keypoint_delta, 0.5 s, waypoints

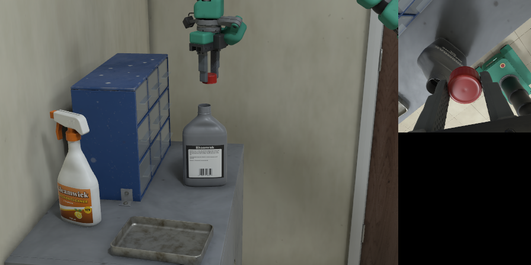R 23 360 1446, 0 100 0, 60 0 80, 38. Camera 1547, 0 34 94, 100 1 0

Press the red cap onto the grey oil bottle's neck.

R487499440525499527473499471
